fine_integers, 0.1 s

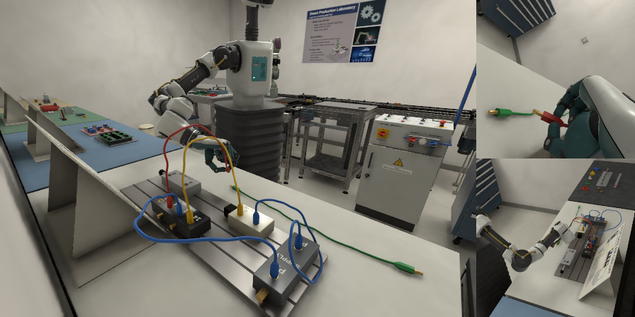R 477 -373 88, 50 18 -85, 28 89 35, 1, tips 18 35 106, 18 58 109, 6 46 63, -11 43 55, -22 42 50. Base. Camera 1033 -638 385, -81 44 -38, 47 88 0
47732,-37274,8805,5018,25907,3912,128,1816,3535,10631,1830,5767,10863,617,4558,6259,-1057,4349,5516,-2207,4173,5042,0,0,0

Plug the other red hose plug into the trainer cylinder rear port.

46707,-39652,9286,2798,25559,3281,0,1907,4681,10018,2124,4478,10061,619,4557,6270,-1076,4372,5479,-2150,4156,5049,28,-3,4
